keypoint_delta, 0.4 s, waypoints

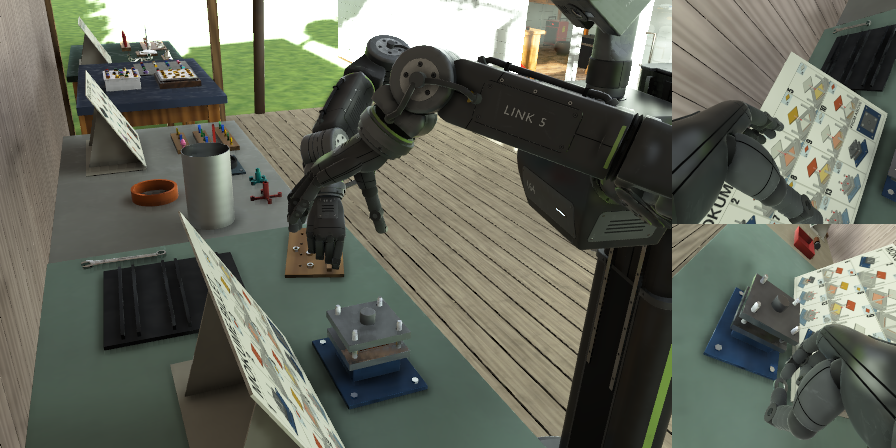R -2 507 920, 0 100 1, 3 1 -100, 5, tips 14 26 90, 15 50 91, 5 37 57, -8 34 51, -18 34 46. L 5 306 663, 0 100 0, 98 0 -20, 81, tips 13 10 103, 18 -89 104, 3 -90 105, -11 -90 102, -24 -88 86. Base. Camera 619, 0 42 91, 100 0 0

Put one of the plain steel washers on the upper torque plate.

R507491400499500494499500503t500501499i500497499m500500501r500500500l500500500 L500500500 B500500500
